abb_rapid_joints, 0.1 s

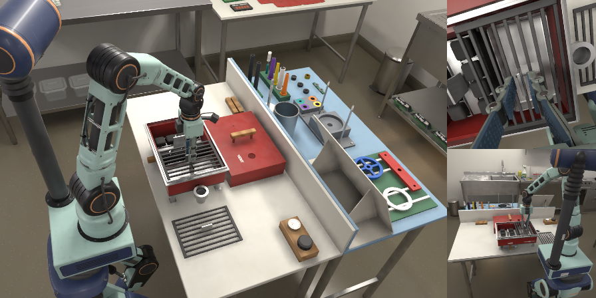R joints -16 13 15 121 -5 47 34, 369 193 961, 0 0 -100, 0 -100 0, 22. Torso joints 338. Base. Camera 68 -723 1940, 30 65 -70, 93 -37 6
MoveAbsJ [-16.1,13.1,15.0,120.8,-4.5,46.8,33.9], vmax, fine, tool0;
g_MoveTo 22.0;
Set_torso [338.3];
Set_base [0.0,0.0,0.0];

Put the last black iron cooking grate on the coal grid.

MoveAbsJ [-15.1,10.1,15.0,120.0,-3.3,50.3,32.0], vmax, fine, tool0;
Set_base [0.0,0.1,0.0];
